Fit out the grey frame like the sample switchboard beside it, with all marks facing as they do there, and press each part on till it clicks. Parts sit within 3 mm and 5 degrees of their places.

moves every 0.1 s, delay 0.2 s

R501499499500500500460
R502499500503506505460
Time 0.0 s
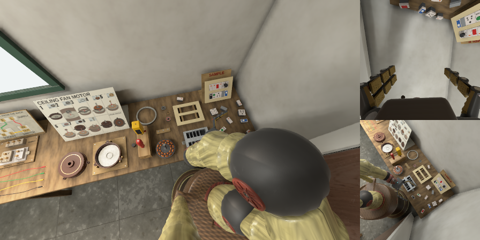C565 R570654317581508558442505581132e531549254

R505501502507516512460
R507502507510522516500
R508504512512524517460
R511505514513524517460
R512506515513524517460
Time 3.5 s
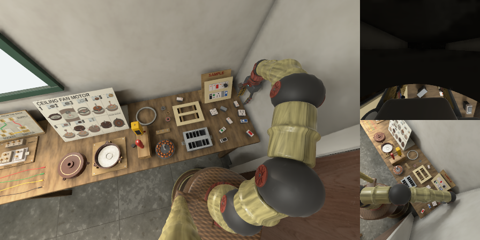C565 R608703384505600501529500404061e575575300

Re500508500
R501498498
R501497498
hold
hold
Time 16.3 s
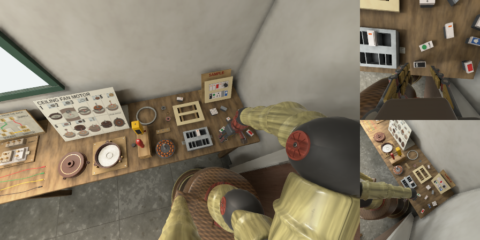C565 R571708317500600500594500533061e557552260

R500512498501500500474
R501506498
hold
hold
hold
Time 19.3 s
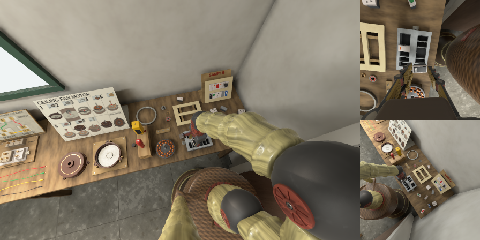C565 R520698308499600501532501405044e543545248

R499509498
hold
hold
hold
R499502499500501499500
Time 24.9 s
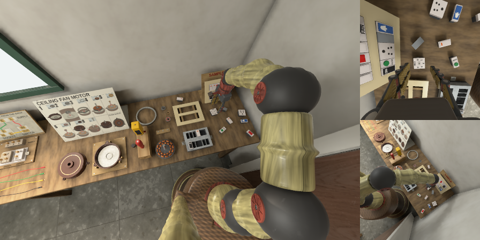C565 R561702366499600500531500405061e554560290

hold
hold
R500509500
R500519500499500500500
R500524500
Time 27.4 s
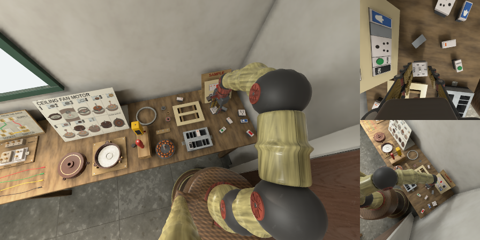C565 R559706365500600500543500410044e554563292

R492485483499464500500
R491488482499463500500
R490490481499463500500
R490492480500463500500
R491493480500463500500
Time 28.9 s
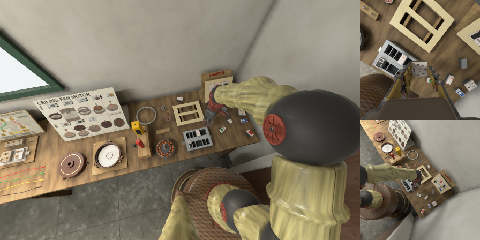C565 R543695337501600501557498582044e547547267

R493504485500464500500
R494507487500464500500
R495510489500467500500
R496513492500479500500
R498514495500492500500
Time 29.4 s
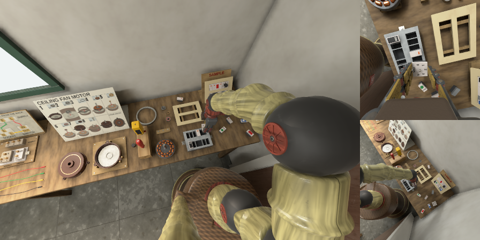C565 R539698330501600501491499600044e546547264

R500508497
hold
hold
hold
hold
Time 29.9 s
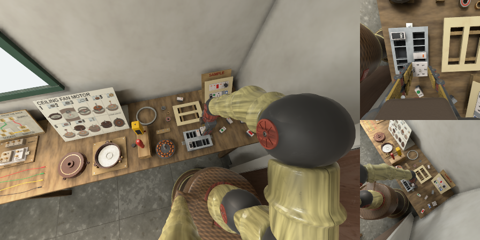C565 R538703328501600501479499598044e545549267

R500502500
R499506500
R499508499
R500508499
R501507499501499501500
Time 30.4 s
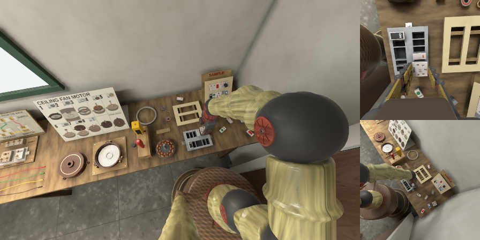C565 R538705328501600501479499598044e545550268

R501506499
R501506498
R500507499
R500504499
hold
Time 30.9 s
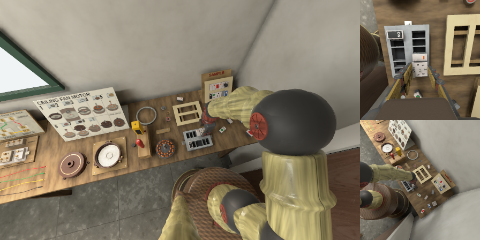C565 R538709328500600502478498598044e544552272

hold
hold
hold
R501504499
R501509499
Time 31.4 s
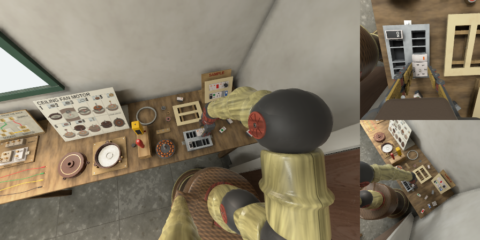C565 R538711328500600502478498598044e544553272

R500511499
R500512499
R500515499
R500516499
R500517499
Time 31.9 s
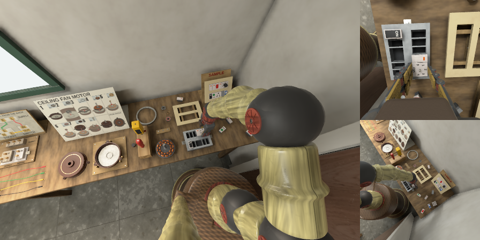C565 R538713330500600501478499598044e544555276

R500516499
R500511499
R500506499
R500502499
R500498499
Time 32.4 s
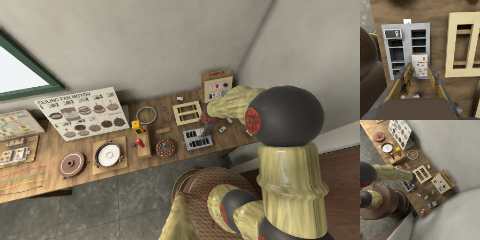C565 R538713330500600501478499598044e544555276

hold
hold
R500498499501500500510
R500498499501500500509
hold
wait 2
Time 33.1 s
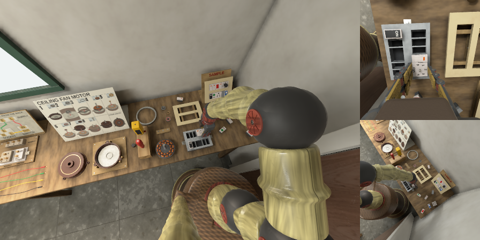C565 R538713328500600501478499598044e544554274

hold
R501496500500500500508
R503487502
R507478505500499500500
R515474514500493500500
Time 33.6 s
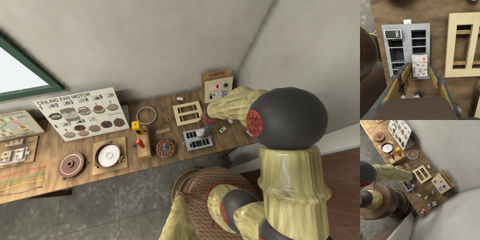C565 R538712328500600502478499598053e544554273

R523474524500487500500
R531478534499483499500
R535483538499481499500
R537488540500480500500
R537490540500480500500
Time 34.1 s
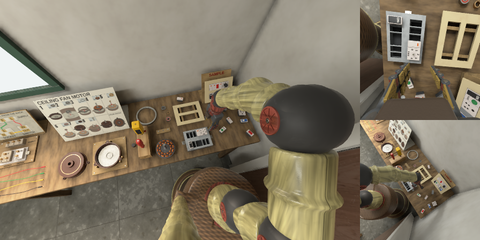C565 R548700339500600501462499592061e549550273

R537492540500480499500
R537494539501480499500
R534498536501480499500
R530502532500481499500
R523509525500484499500
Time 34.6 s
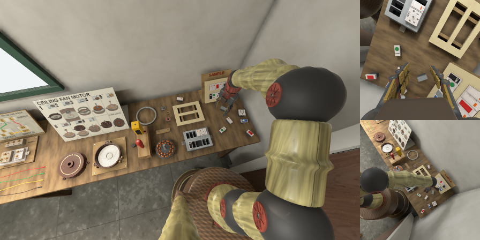C565 R567696361499600500430500571061e557555285

R517514517501488500500
R509515509501493500500
R504513502
R500507499
hold
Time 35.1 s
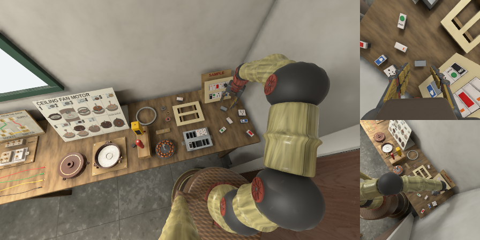C565 R579701373499600499414500550061e563563296

R500498499
hold
R501501499
R500509499501500500500
R500517499
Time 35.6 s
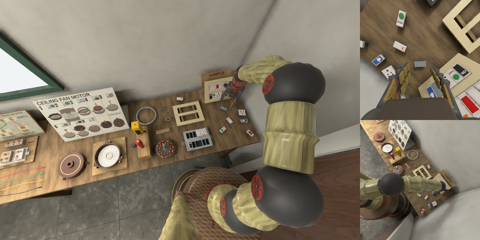C565 R579703374500600500413500550061e563564297

R500521498
R500521498501500500492
R500518498
R500512499500500500473
R500505499
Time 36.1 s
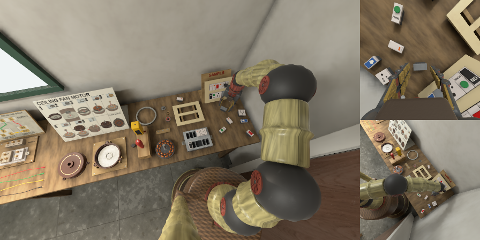C565 R579713374500600500413500550061e564569301

hold
hold
hold
hold
R501499499
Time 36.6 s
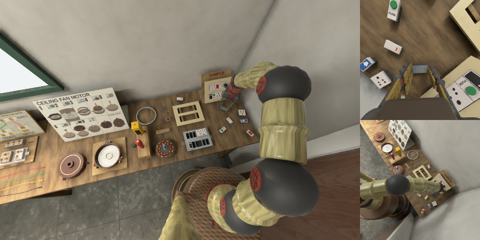C565 R578717374500600500413500550045e564571302

hold
Re498511494
Re498510494
hold
hold
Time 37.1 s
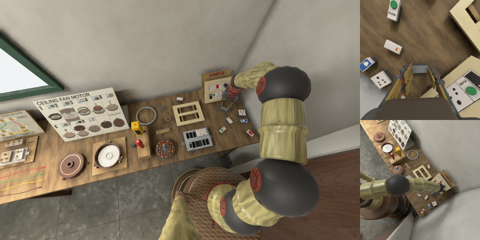C565 R579717374500600500413500550044e564572302

hold
R500487497
R498474494501501500500
R492464486501504500500
R486463475500508500500
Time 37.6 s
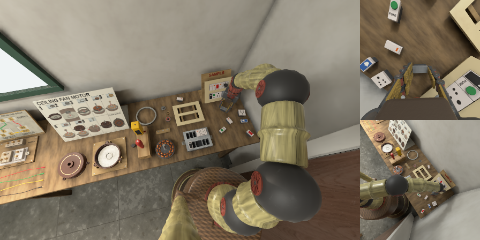C565 R578715373500600500413500550044e563572300

R479468464499513500500
R473475456499516500500
R471483452499517501500e485481465
R470488451499517501500e487484465
R470492449499517501500e487485465
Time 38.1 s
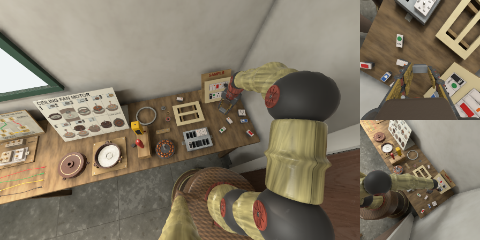C565 R569699359501600502424499565044e557556283

R470493450499517501500e488486466
R470497449499518501500e489490467
R470500450499518501500
R472502454499517501500
R475505458499517501500
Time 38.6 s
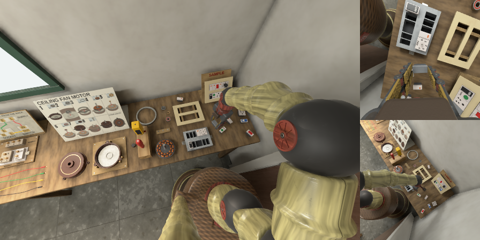C565 R553695333501600502449499586044e550548262

R480510467499515501500
R486514475499512501500
R492515485500507501500
R497514493
R499507497
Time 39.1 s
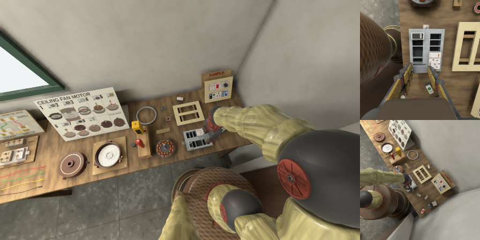C565 R540699314501600501476499597044e547546252

R500501498
hold
hold
R500502499499501500500
R500506500
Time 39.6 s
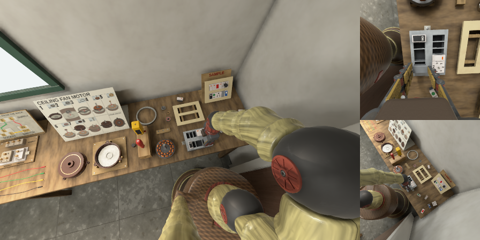C565 R539703312500600502478499598044e546547253

R500508500
R500508499
R500507498
R500506499
R501506499
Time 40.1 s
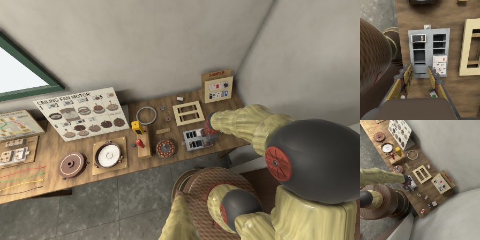C565 R539707312500600500479500598044e546549257

R501506499
R501504499
hold
hold
hold
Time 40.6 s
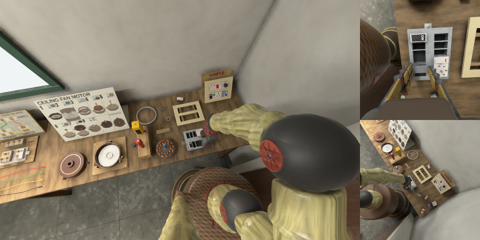C565 R539711312500600501479500598044e546551260

R500505498
R500510498
R501514498
R501518498
R501516498
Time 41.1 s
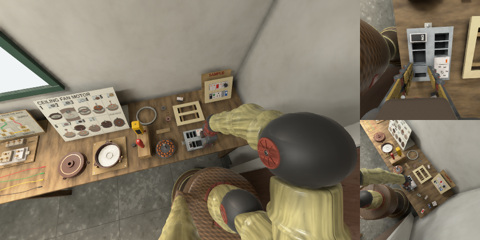C565 R539712312500600501479499598044e545552261

R500517498
hold
hold
R501511498
R501505498
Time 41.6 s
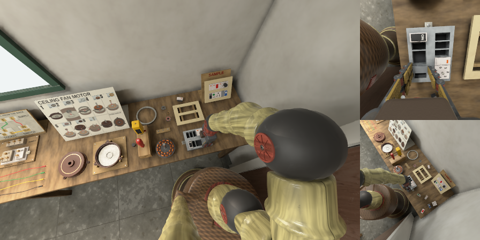C565 R539714314500600500479500598044e545553265

R501501498
R501498498
R501497498
hold
hold
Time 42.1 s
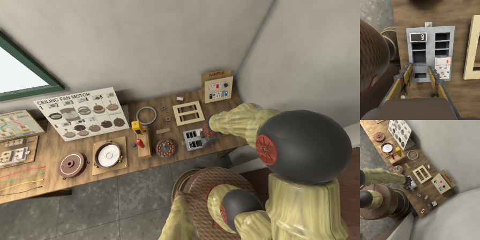C565 R539713312500600500479500598044e545552262

R500497498500500500510
R500497498500500500509
hold
hold
hold
hold
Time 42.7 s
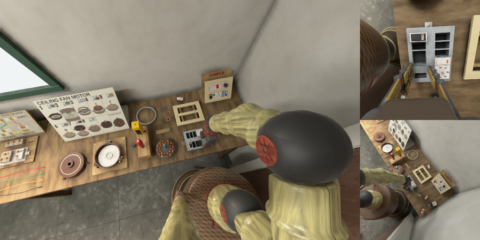C565 R539713311500600500479500598046e545552261

R503492502500500500508
R506480504500499500500
R515472511500497500500
R528471521500495500500e510492495
R539475532500493500500e513497505
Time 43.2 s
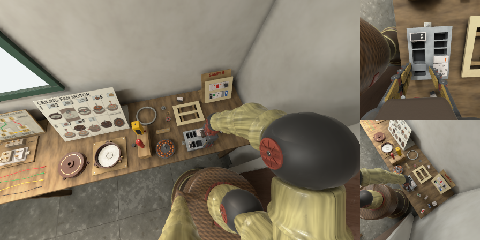C565 R540709313500600500478500598053e546550259

R546481538500492500500e514501516
R549486540500491500500e516504524
R550489541500491499500e517507528
R549493539500491499500e518510530
R547497537500491499500e519512531
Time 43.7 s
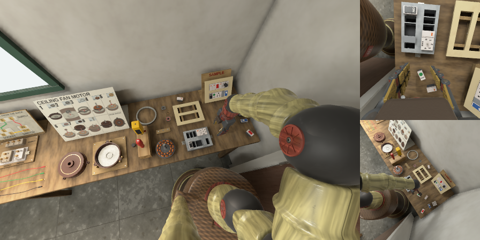C565 R560697330499600500465499594061e553548263

R541503531501492498500e518515530
R532510525501493498500
R520516515501495499500
R510517507
R504513501
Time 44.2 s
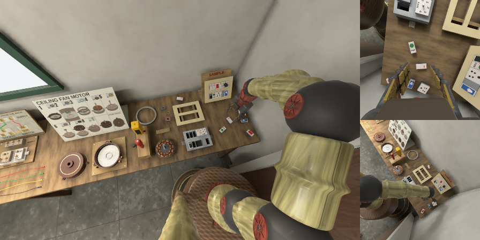C565 R582696347499600500452500588061e563554277

R501505500
R500501499
hold
hold
R500508498500499500500
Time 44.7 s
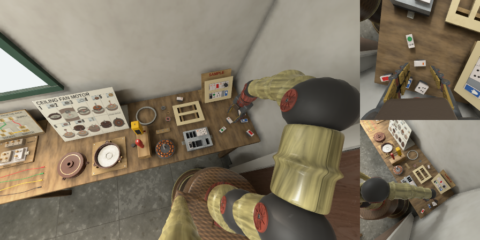C565 R586703351500600500450500586061e565557281

R499518498
R499523498
R500522499500500500492
R501517499
R500512498500500500473
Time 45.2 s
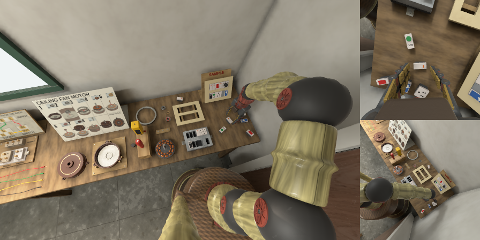C565 R585710350500600500449500586061e566561285

R500505498
hold
hold
hold
hold
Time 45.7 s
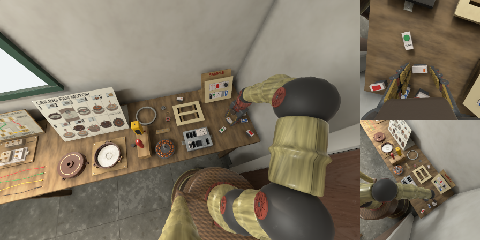C565 R585716350500600500449500586054e566565288

hold
hold
hold
hold
hold
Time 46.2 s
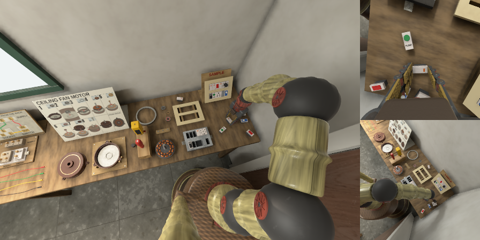C565 R585716350500600500449500586044e566565288

hold
R499486498
R495472497500501500500
R483461492500502500500
R469460486500504500500
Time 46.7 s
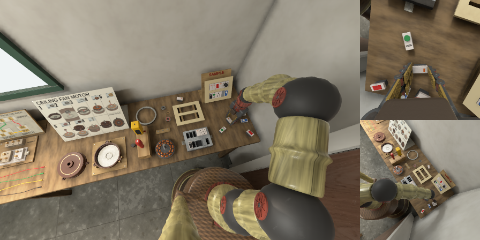C565 R585714350500600500449500586044e566563287

R455467481500506500500
R446476477499507501500
R442484475499507501500
R441489475500507501500
R440494474500507501500
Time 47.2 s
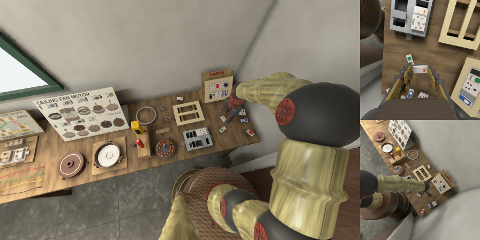C565 R569698344501600500455500590044e555551272

R440497474499508502500
R443500475499508502500
R448503477500507501500
R457509481500507501500
R467514485500506502500
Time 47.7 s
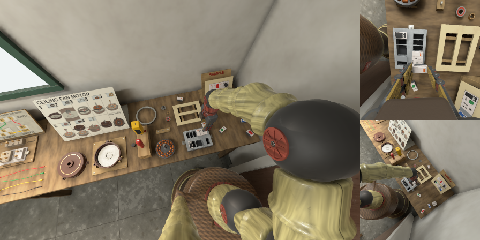C565 R534694330501600500470500595044e544546262

R481517491
R492516496
R498509498
hold
R500498498500501500500
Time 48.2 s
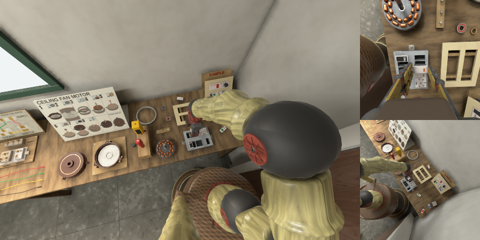C565 R520701324501600500477500597044e539549264

hold
hold
R499502500500499500500
R499505500
R500508499
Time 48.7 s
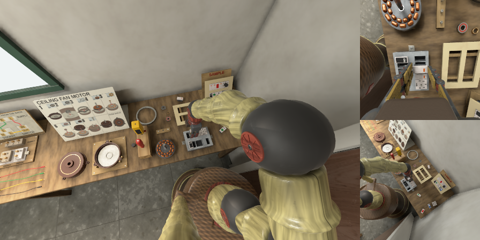C565 R519703324500600500478500598044e538549265

R500508499
R500507499
R501505499
R501506498
R500508499
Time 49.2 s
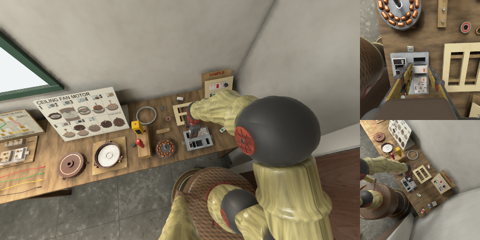C565 R519707324500600500478500597044e537552268

R500505499
hold
hold
hold
R500504499
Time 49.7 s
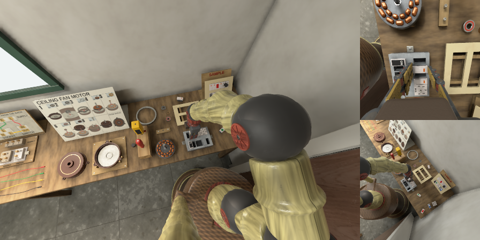C565 R519710324501600500478500597044e536553270

R500510499
R500514499
R500517499
R500516499
R500517499
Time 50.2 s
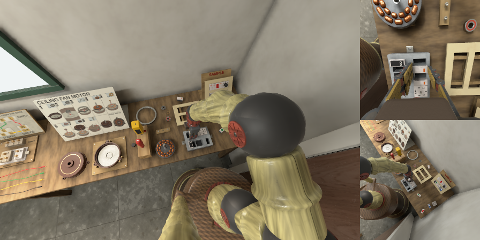C565 R518712325501600500478500597044e535555273

hold
hold
R500510499
R500504499
R500500499
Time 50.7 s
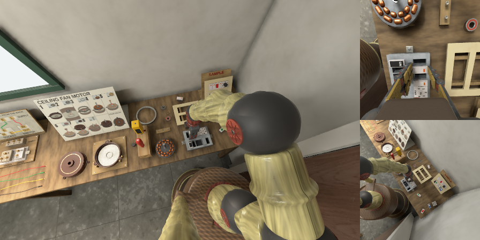C565 R518713326501600500478500598044e535555275

R500497499
R500496499
hold
hold
R500496499500500501510
